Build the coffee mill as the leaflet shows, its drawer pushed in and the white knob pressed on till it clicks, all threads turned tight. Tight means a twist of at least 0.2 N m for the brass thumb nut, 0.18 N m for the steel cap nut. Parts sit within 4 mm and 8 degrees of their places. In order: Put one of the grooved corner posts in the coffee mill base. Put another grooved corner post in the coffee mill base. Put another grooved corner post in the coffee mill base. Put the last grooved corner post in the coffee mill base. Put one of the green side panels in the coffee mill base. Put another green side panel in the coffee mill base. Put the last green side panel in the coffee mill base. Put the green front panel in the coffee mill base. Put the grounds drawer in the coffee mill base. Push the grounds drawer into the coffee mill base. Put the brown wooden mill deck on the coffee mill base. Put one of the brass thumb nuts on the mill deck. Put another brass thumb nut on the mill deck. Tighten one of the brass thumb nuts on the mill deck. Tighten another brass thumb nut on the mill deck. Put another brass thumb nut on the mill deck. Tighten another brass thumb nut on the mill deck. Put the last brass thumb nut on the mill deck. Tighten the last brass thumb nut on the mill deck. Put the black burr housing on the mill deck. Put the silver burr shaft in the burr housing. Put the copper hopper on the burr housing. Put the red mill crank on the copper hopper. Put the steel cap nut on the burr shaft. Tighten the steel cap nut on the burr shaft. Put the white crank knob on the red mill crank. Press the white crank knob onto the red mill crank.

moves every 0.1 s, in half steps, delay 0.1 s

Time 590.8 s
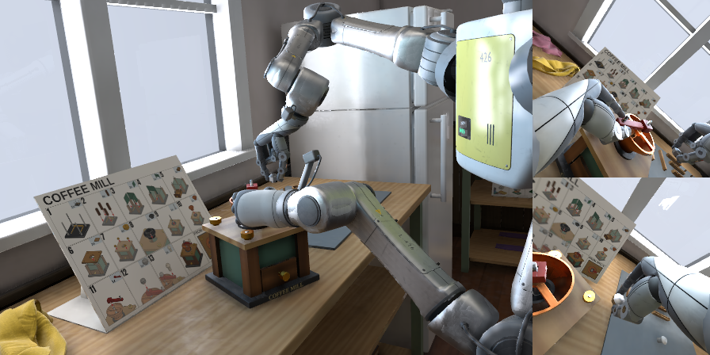C513 R500560531500600501416499555009t515531634i517566636m507549568r489546560e544471590 L490562481494524597600500507009t516467635i517432636m507453580r489457571e580596387

R468442420498442501500t502517495e497470485
R472450418497442499500t502518495e493476483
R472460415497442499500t502518495e488484482
R473470417497442499500t502518495
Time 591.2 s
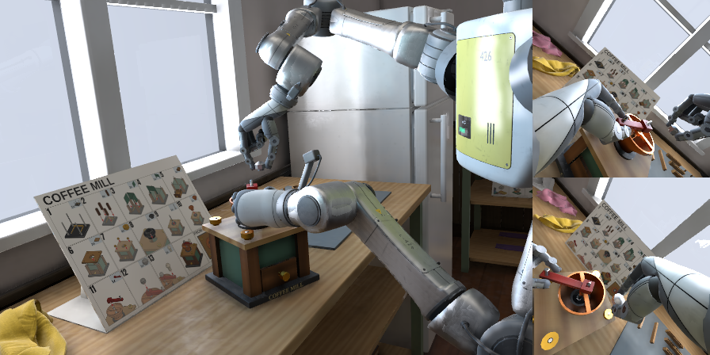C513 R493549513500600501401500514009t515531634i517566636m507549568r489546560e543465587 L490562481494524597600500507009t516467635i517432636m507453580r489457571e580596387

R475480423497446499500t502517495
R484504451497466499500t502517495
R496524479497486499500t502518495
R501522494
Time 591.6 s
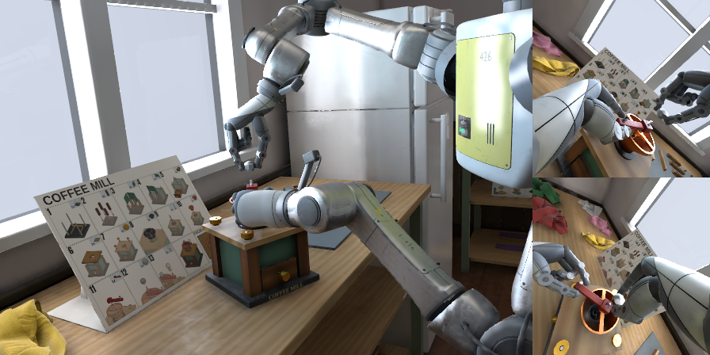C513 R488547500500600501402501482009t515531634i517566636m507549568r489546560e539464582 L490562480494524597600500507009t516467635i517432636m507453580r489457571e580596387

hold
R504500499
hold
hold
